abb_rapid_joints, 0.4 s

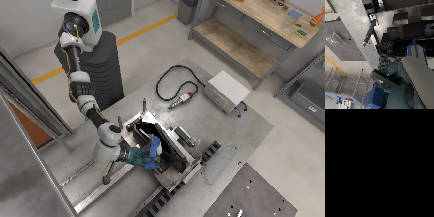R joints 53 62 43 78 -70 141, 534 -738 428, 100 0 7, 7 16 -98, 46, tips 1 13 125, 25 80 129, 3 68 127, -12 73 125, -23 84 109. Torso joints 465. Base. Camera 496 -915 1182, 4 51 -86, 99 12 11
MoveAbsJ [52.6,62.4,42.7,78.4,-70.4,140.6], vmax, fine, tool0;
g_MoveTo 46.4;
Set_thumb [0.6,12.6,125.4];
Set_index [25.2,80.0,128.9];
Set_middle [3.3,67.9,126.7];
Set_ring [-11.6,73.2,124.6];
Set_little [-22.9,84.3,109.1];
Set_torso [464.7];
Set_base [0.0,0.0,0.0];

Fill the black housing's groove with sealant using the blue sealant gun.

MoveAbsJ [52.9,62.5,42.7,78.6,-71.1,141.4], vmax, fine, tool0;
g_MoveTo 36.4;
Set_thumb [4.3,31.1,125.4];
Set_index [25.6,91.4,128.0];
Set_middle [3.6,78.5,127.7];
Set_ring [-11.8,60.6,122.5];
Set_little [-21.6,79.3,109.9];
Set_base [0.0,-0.1,0.0];
